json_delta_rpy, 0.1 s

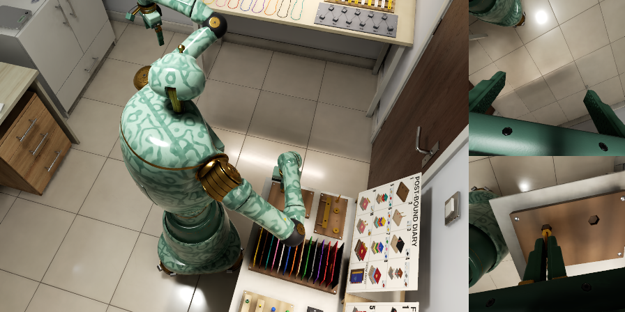R 361 -222 78, -1 0 -100, 68 -74 -1, 4. L 189 489 479, 0 1 -100, 0 100 1, 110. Base. Camera -187 -711 1521, 27 44 -86, 84 -55 -2

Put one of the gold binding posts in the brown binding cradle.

{"right": {"position": {"x": 0.1, "y": 0.1, "z": -0.3}, "rotation": {"roll": 0.0, "pitch": 0.0, "yaw": 0.2}, "grip": 0.00}}
